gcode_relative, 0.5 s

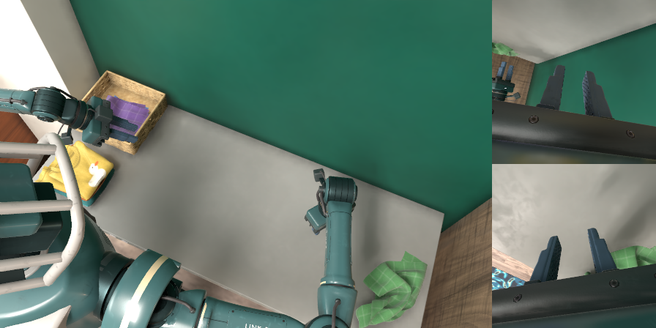R 413 -483 933, 2 -5 -100, 80 -60 5, 36. L 415 60 1022, 38 -65 -66, 86 50 0, 25. Base. Camera -15 -396 1911, 46 15 -88, 39 -92 5

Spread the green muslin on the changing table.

T1 G91 G1 X-26.9 Y-95.3 Z-18.5 A-0.7 B2.0 C15.9 S36.2
